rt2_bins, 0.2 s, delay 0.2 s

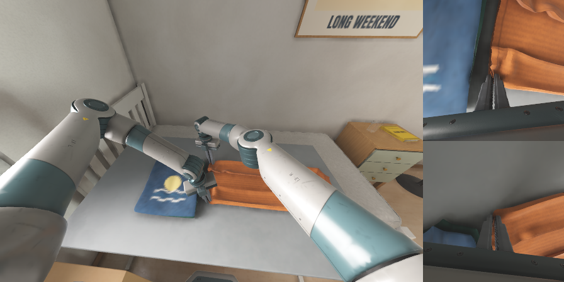R 707 60 16, -7 -18 -98, -34 -92 20, 7. L 472 57 16, 7 -20 -98, 34 -92 21, 5. Base. Camera 139 10 665, 76 7 -65, 9 -100 0

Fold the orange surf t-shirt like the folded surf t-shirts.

0 128 121 141 133 126 132 240 127 122 141 135 130 124 255 128 128 128
